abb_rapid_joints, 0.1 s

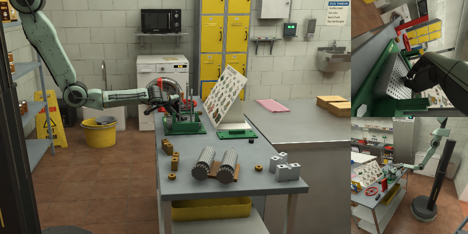R joints -8 14 78 49 -50 -100, 694 215 912, 62 10 -78, 14 96 23, 0, tips 21 48 148, 25 64 150, 8 54 76, -14 52 67. Torso joints 773. Base. Camera 517 -1319 1460, 9 94 -33, 100 -9 0
MoveAbsJ [-8.3,13.7,78.1,48.5,-49.6,-100.4], vmax, fine, tool0;
g_MoveTo 0.0;
Set_thumb [20.5,47.8,148.3];
Set_index [24.6,64.3,150.4];
Set_middle [8.2,53.8,75.8];
Set_ring [-13.6,51.5,66.9];
Set_torso [772.6];
Set_base [0.0,0.0,0.0];

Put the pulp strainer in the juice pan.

MoveAbsJ [-8.2,13.3,78.3,48.7,-50.0,-100.6], vmax, fine, tool0;
Set_thumb [28.4,66.4,141.3];
Set_index [25.8,45.4,142.6];
Set_middle [8.2,53.1,76.2];
Set_ring [-13.5,51.6,66.9];
Set_base [0.1,0.0,0.0];
